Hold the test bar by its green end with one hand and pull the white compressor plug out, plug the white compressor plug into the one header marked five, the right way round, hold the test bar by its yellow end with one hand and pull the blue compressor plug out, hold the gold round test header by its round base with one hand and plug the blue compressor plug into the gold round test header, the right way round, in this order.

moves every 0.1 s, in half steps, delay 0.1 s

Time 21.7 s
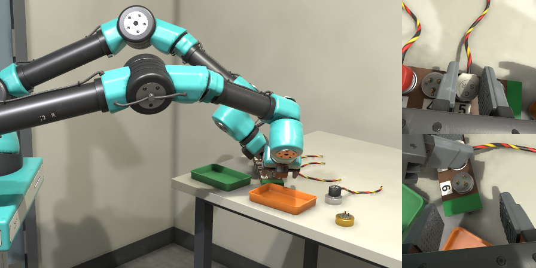C515 R560636650506569572599504487072 L560639676573568502503500400027

R542486437486534505490
R542488435488534505500 L502502500500494500500
R542490433488534505500 L504500500500486500500
R542492435490534503500 L508500498500480500500
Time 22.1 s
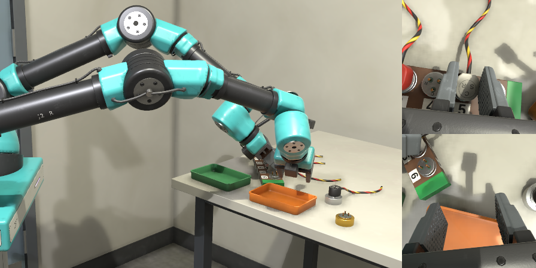C515 R569633636520576562593506463062 L561639676573568505507500400027

R542494433490536503500 L512500495500478500500
R542494433492536500500 L512500495500478500500
R542494433494536498500 L512500495500476500500
R544498431496536498500 L514500497500476500500
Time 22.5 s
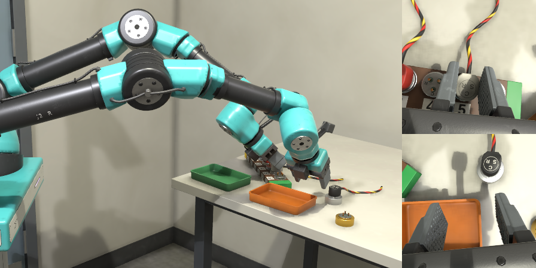C515 R579632621535579550579504439062 L563639675571568517523500403027

R544500431496536498500 L514500497500478500500
R544502433498536496500 L512500497500478500500
R544504431500536496500 L510500497500476500500
R538510438500532496500 L512500499498476500500
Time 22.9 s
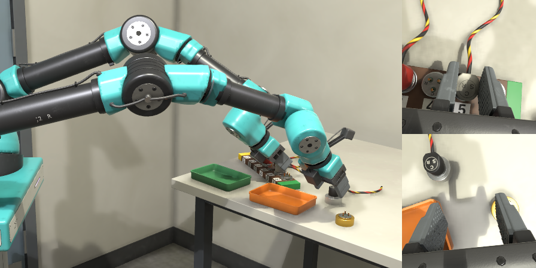C515 R588632606548579537560502420062 L566639675567568529539500408027

R529516452500524494500 L512500497498478500500
R518520471500516496500 L510500499500478500500
R507520488 L510500497500478500500
R502512500 L510500499500478500500
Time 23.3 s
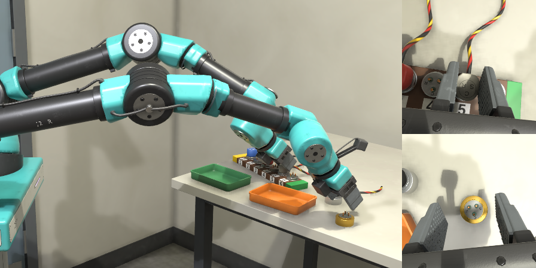C515 R593636599554578531549500413062 L568639675562568539554500416027

L510500499500476500500
L508500502500476500500
L508500502500478500500
L508500502500478500500
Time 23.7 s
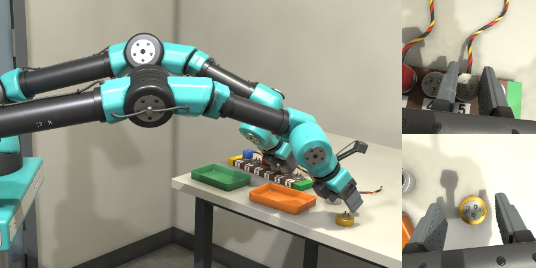C515 R593637599554578531549500413062 L570639675554568550567500426027

R500502500 L508500502500478500500
L508500502500478500500
L508500502498478500500
L506500502498478500500
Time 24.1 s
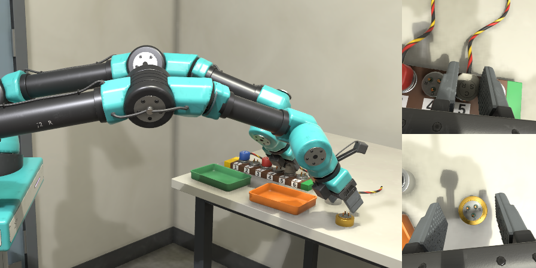C515 R593637599554578531549500413062 L572639675545568558579500438027

L506500502500478500500
L504500502500482500500
L502500502500486500500
L502500502
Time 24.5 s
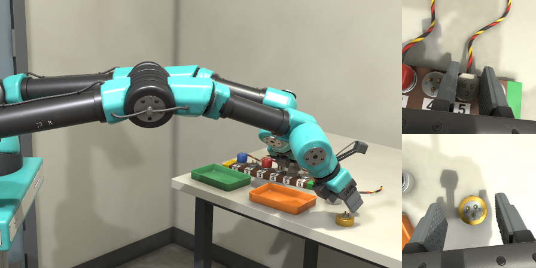C515 R593637599554578531549500413062 L573638676537568563586500449027

L502500500500502500500
hold
hold
L500500500500502498500
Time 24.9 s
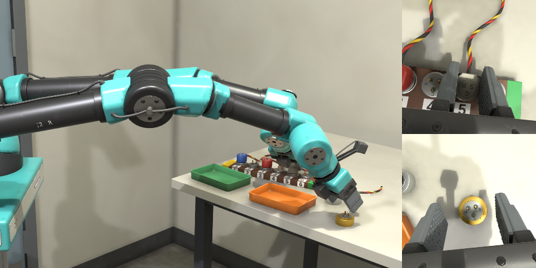C515 R593637599554578531549500413062 L573638676537568563586500449027

hold
L500502500500502500500
hold
R500502500
hold
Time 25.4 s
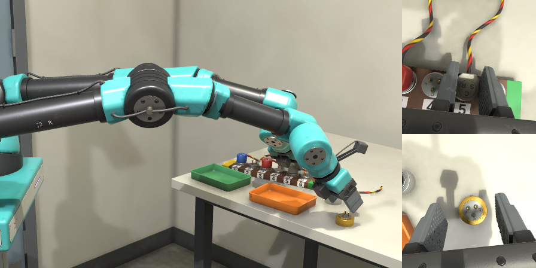C515 R593637599554578531549500413062 L573638676538568563586500448027

hold
hold
R504512502
R508526504500498500500
R510536505
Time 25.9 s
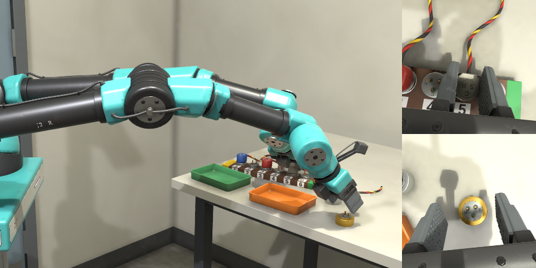C515 R593639599554578531550500413062 L573638676538568563586500448027

R510534505
R508528504
R506518502
R504510502
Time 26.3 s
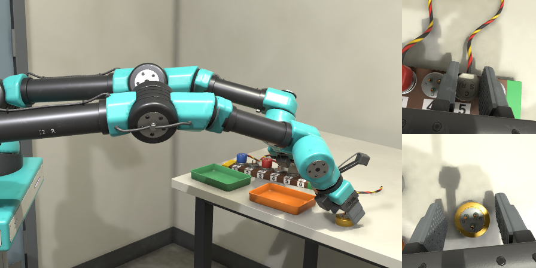C515 R595646600554578531550500414062 L573638676538568563586500448027

R502504502
hold
hold
R500500500500498500460
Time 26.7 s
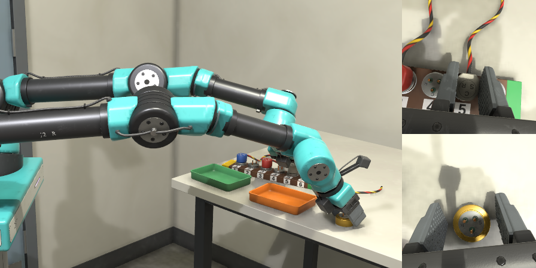C515 R596646600554578531550500413062 L573638676538568563586500448027

R500500500500498500460
R500500500500500500460
R500500500500500500460
R500500500500500500490
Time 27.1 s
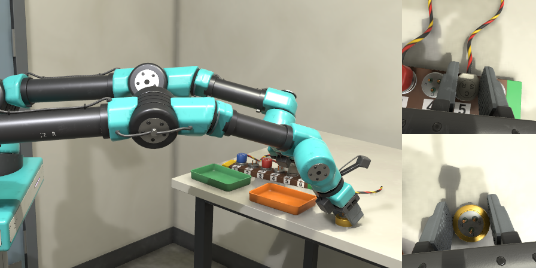C515 R596646600554578532551500414044 L573638676538568563586500448027

R500500500500500500490
R500500500500500500490
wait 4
L500502500500502500512
hold
hold
hold
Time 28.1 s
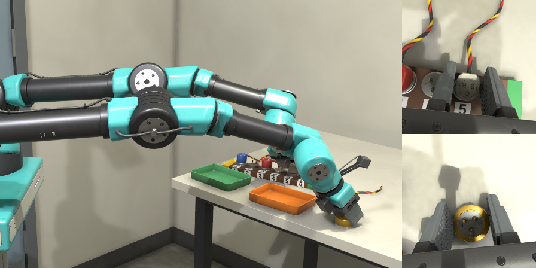C515 R596646600554578532551500414044 L573639676538568563585500448039

R500494500 L502492500
R500480500 L502480500
R497458512504498498500 L496470504500506502500
R492436537510494493500 L491466517502516508500
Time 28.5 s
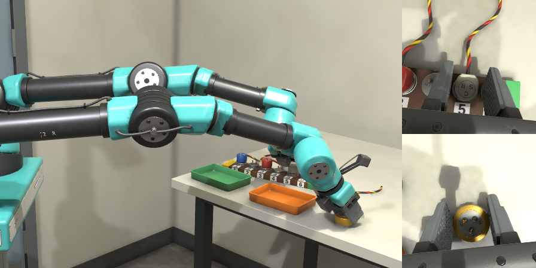C515 R596644600554578532551500414044 L573636676539568562585500447039

R484422559515492489500 L482470527505526512500
R474422572517490487500 L472482528505530514500
R469426578519490485500 L464490528503532514500
R463430584521494483500 L456494531503534514500
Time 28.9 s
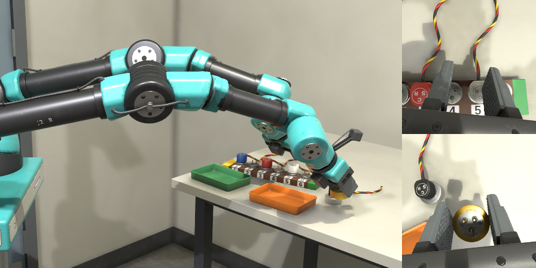C515 R591628614558569544556505418044 L568631681544570556572509432039

R461438585519498483500 L452496531501534514500
R461444587517500483500 L450494529501534512500
R462450593515504483500 L448496533499536510537
R460456593513508483500 L446496535498536508500
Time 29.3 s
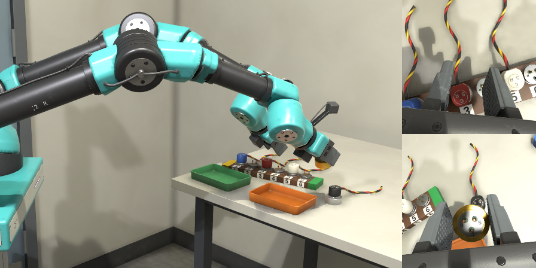C515 R583614633566554553558509419044 L558630688551573545551516415039

R458464595511510487500 L446496535496534506500
R460472595507512490500 L444498535496536504500
R461482591504514492500 L446498535496534502500
R467488578502514496500 L452498531494528500500
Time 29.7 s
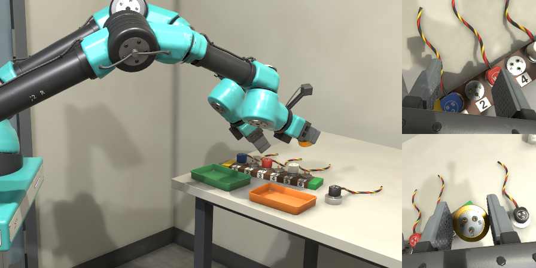C515 R574607653575543549551509415044 L545629695558576528526516405074

R470494568500512498500 L458498527494524500500
R468500572498514500500 L454500531496528500500
R463506582494518504500 L444500537494532498500
R458514595491518509500 L434500542492534496500
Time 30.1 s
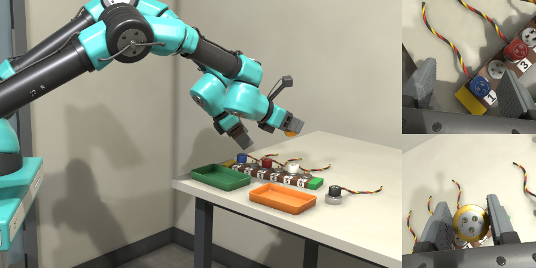C515 R567607669581543540541507409044 L535629701563577512505512401076

R456524597491518513500 L433500544492534494500
R454532597491518515500 L427502547490534493500
R457538589489516517500 L427502547489534489500
R457546589489512521500 L423504549489532487500
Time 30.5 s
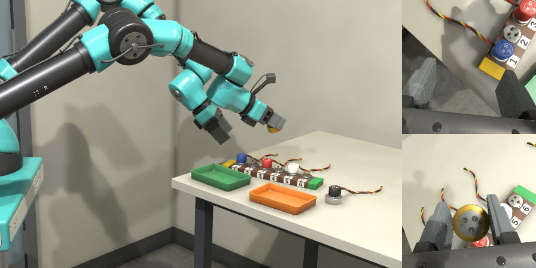C515 R558612689581553525528503404044 L520628711567574491480506402076

R459556587489510523500 L419506551489532485500
R461562583491508525500 L419508553487530483500
R461566581493504524500 L421510551487528483500
R462572570495502524500 L429508544489522483500
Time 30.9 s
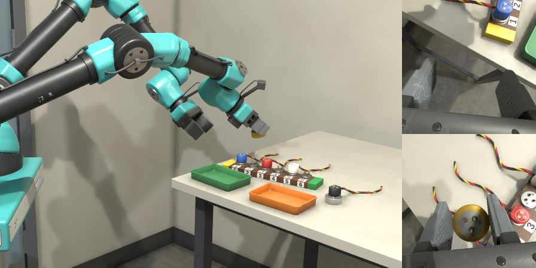C515 R549625707572568515521500402044 L502629722571563468459501409076

R462576562495500522500 L444504535491516487500
R472572542497500516500 L467502520494510492500
R489566519 L487502509
R498550502
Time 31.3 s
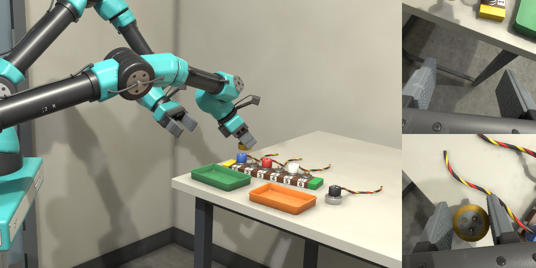C515 R542640719561578513520500402044 L492630728572555457449500414076

R500532498
R500516500 L502500500
R500506500 L502500500500500498500
hold
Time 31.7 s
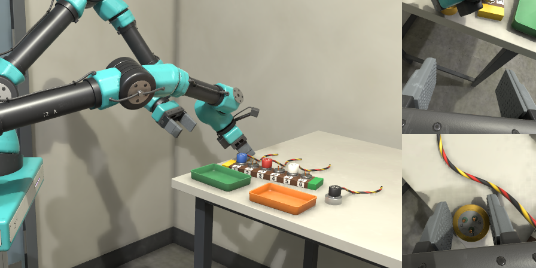C515 R542646719561578513520500402044 L492630728572555457449500414076

hold
hold
R502502500500500500514
hold
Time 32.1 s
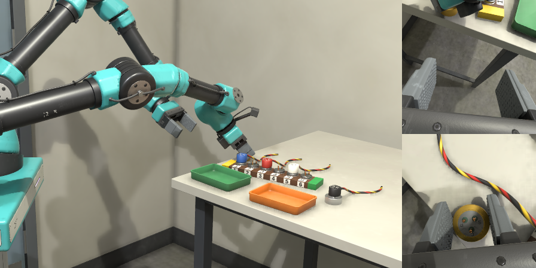C515 R542646719561578513520500402045 L492630728572554457449500414076

hold
R500500500
R500494498
R500480500
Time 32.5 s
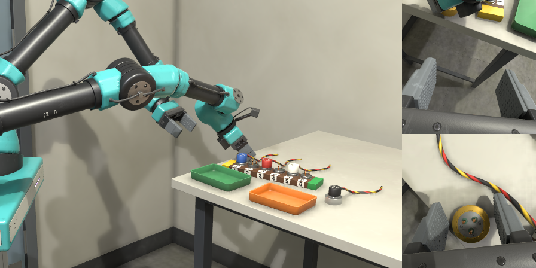C515 R542647719561578513520500402058 L492630728572554457449500414076

R502460498500498496500
R508440496501494486500
R512432493503488478500 L507502492
R512440493504482474500 L521506479
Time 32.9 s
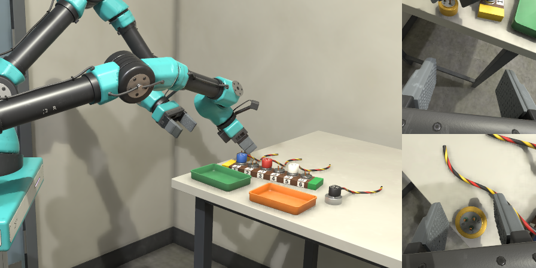C515 R543637718566573515524499403058 L492630728572554457449500414076

R511452489504478474500 L538514462
R507460488504476474500 L553520445
R505466484507472478481 L562522436
R499472480507470482500 L564522434498500502500
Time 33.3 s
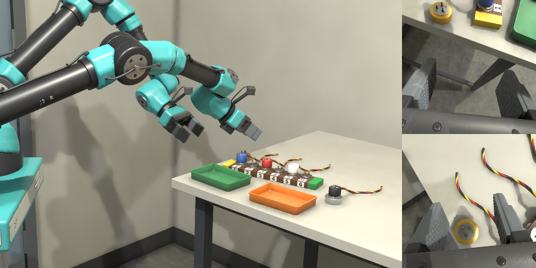C515 R545626716575558530540496408057 L501634718572554457449500414076

R494478474505468488500 L564522434
R488484471504464492500 L564522436500500500500
R484492463502464496500 L555520445
R476500461500462502500 L541516455
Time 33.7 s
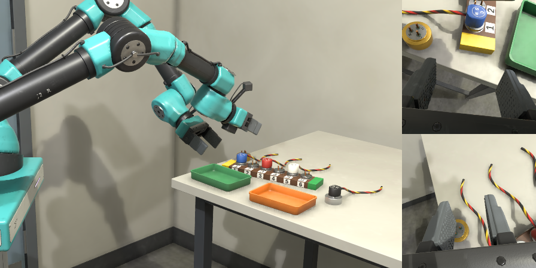C515 R543622710570550551561496421039 L515639705572555457449499414076

R473508458498464506500 L524508474
R471516454494466508500 L509502491
R469524456493468510500
R475530459493474512500 L500500500
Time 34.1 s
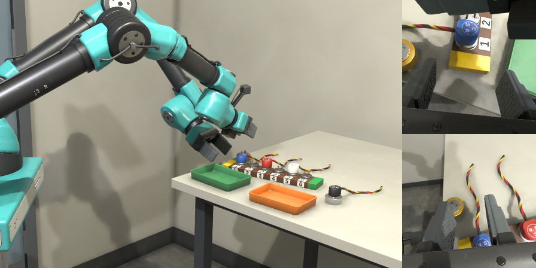C515 R537624701551554567580498440039 L520640700572555457449499414076

R482532473493482508500
R493526488
R500516498 L500500500
R500506500
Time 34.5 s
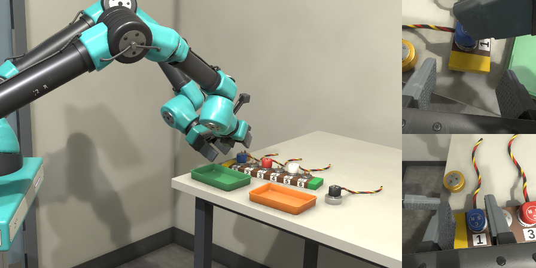C515 R535630696541559570586500449039 L520640700572555457449499414076

hold
hold
R504512502 L509506491
R506524502 L521514483
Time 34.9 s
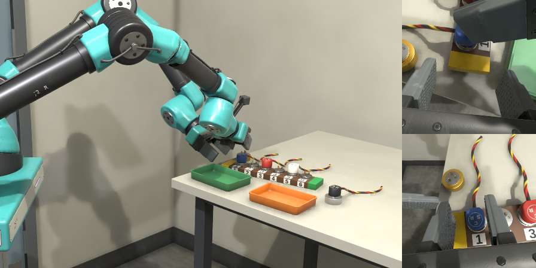C515 R534630696541559570586499449039 L520640700572555457449499414076

R506530502 L527518480
R504526502 L527516482
R504524502 L523512485
R502516502 L515508491
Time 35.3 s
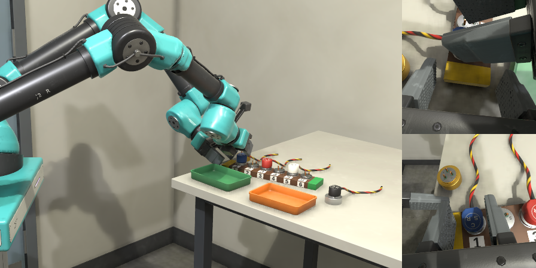C515 R536637696541559569586500449039 L526644695572555457449499414076

R502508500 L508504496
hold
R500500500
R498500500500500502461 L500500502500500500460
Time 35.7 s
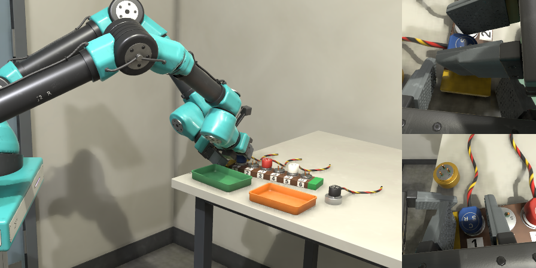C515 R536638696541559570586499449039 L527645694572555457449499414076

L500500502500500500460
R500500500 L500500500500500500460
L500500500500500500460
L500500498500500500490
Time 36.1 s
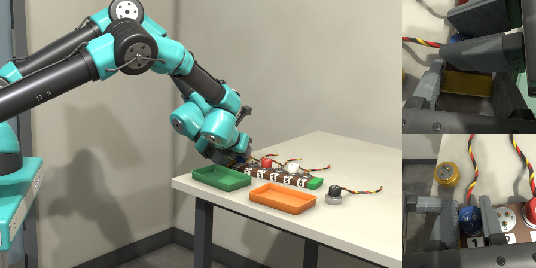C515 R536638696541559570586500449027 L527645695572555457449499414060

L500500498500500500490
L500500498500500500490
hold
hold
L500500500
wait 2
R500498502 L500504500
R500494502 L500506500
R500490502 L500510500
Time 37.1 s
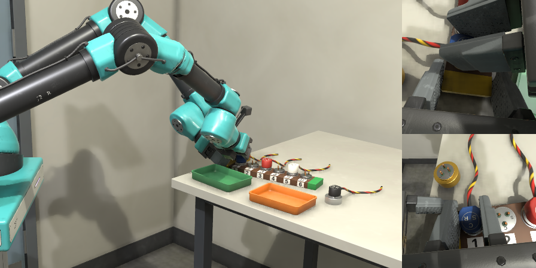C515 R536638696541559569586500449027 L527645695572555457449499414060

R500486500 L500512498
R500482500 L500516498
R500478500 L500518498
R500474500 L500520500
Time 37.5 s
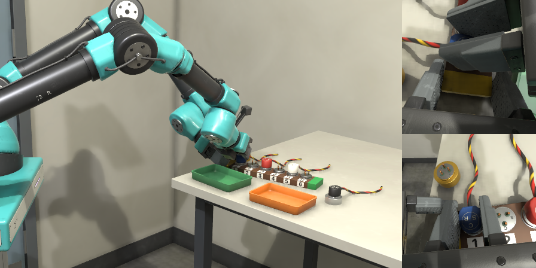C515 R536638696541560569586500449027 L527645695572554457449500414060

R502470500
R502468500 L500520498502500502500
R502464500
R500472500502500498500 L500514498
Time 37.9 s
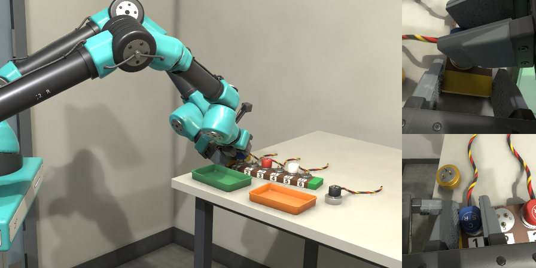C515 R536633696541559570586500449027 L527645695573554457449500414060

R498490500 L500508498
R500492500 L500504498
R500496500 L500500498
L500498498
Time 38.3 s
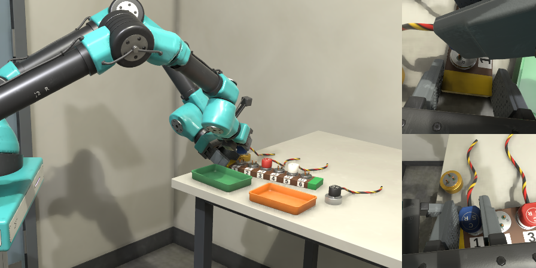C515 R536631696541559570586500449027 L527645695572554457449500414060

hold
R500500500
hold
L500500500500502500510
L500500500500502500508
hold
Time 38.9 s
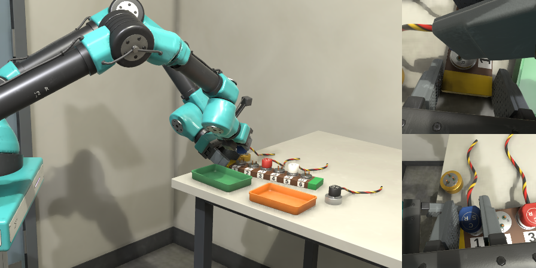C515 R536631696541559570586500449027 L527645695572554457448500414068

hold
R500498502500502500500 L498498502
R498492506502508500500 L490494507
R497484510502516498500 L481486513
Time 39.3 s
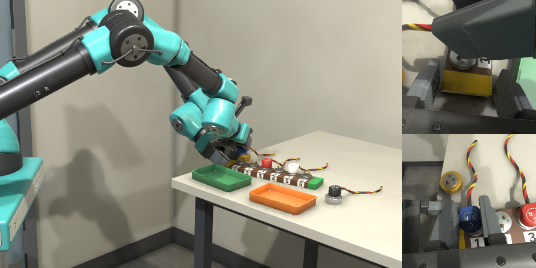C515 R536630697543558569585500447027 L527644695572554456448500414068

R495478516502526498500 L474472530496502496500
R493476520504534498500 L473460544491504489500
R491480523504536498500 L491466551485508483500
R491488521502536500500 L511474551481514479494
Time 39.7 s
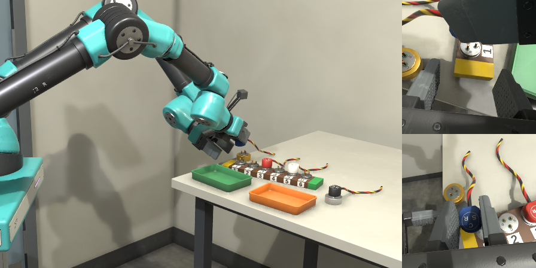C515 R534626701559556558570500429027 L522637703574545451446498416068

R491496523502536500500 L521484555479518477500
R491500521500538500500 L524488557479520477500
R489508521500538502500 L521494555481524477500
R489512519500536502500 L521498553483526479500
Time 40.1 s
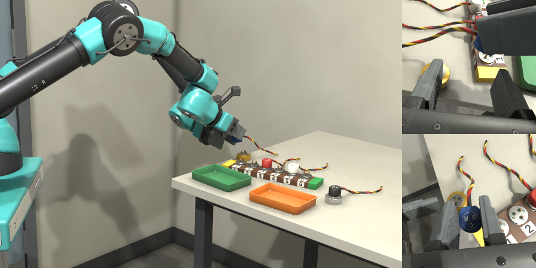C515 R532626705572556540548501412027 L527634715571525434433496426062

R491518521498536502500 L520506557485528481500
R491524519498534502500 L519512553489528483500
R493524512498526502500 L518524535493524488500
R493518508498518502500 L517530515496518492500
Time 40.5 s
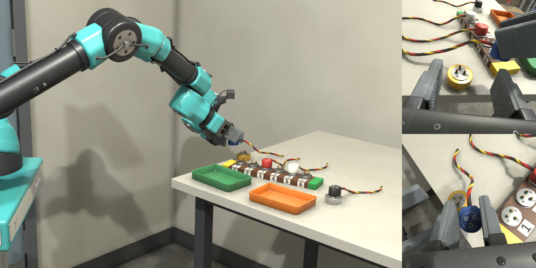C515 R530630709579558521526500403027 L531637726558511419419499442062

R496510504498510502500 L514526499
R500502502500504500500 L510516493
R500498500 L506506492
hold
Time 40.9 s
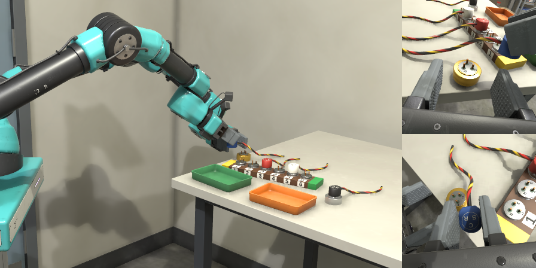C515 R530631710579559517521500402027 L533641725555509417417500445062

hold
hold
L505504490
L513508479500502500500
L516512471
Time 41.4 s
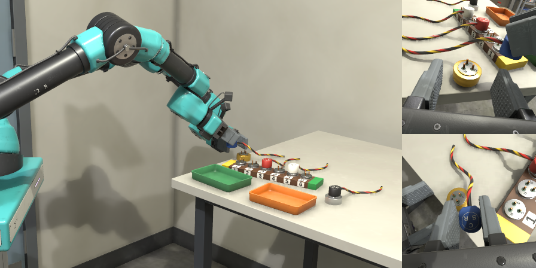C515 R530631710579559517521500402027 L534641724555509417417500445062

L516510473
L517508475
L513506481
L507504490
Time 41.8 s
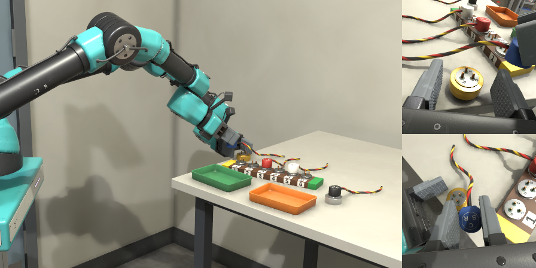C515 R530631710579559517521500402027 L537644718554509417416500445062

L502502494
hold
hold
L502500500500500500460
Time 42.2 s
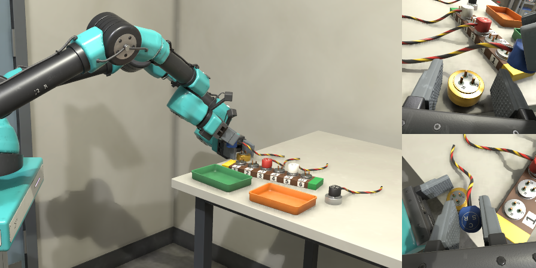C515 R530631710579559517521500402027 L538644717554509417416500445062

L502500500500500500460
L500500500500500500460
L500500500500500500460
L500500500500500500490
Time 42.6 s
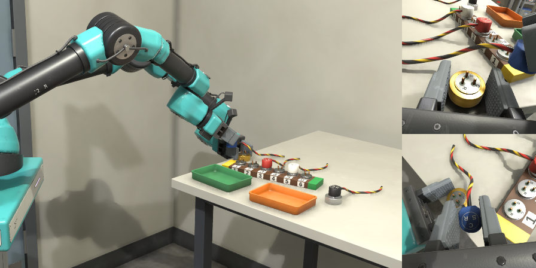C515 R530631710579559517521500402027 L538644717554509417416500445045

L500500500500500500490
L500500500500500500490
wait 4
R519500511
R537502522
R546506529
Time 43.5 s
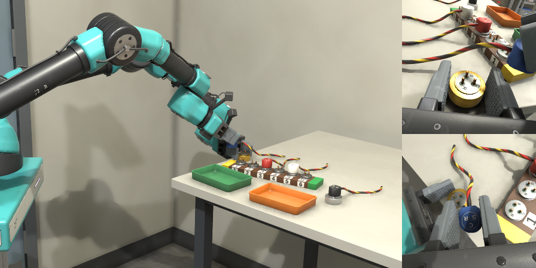C515 R532631711579559517521500402027 L538644717554509417416500445044

R544508533
R530516528
R515522521
R505518512
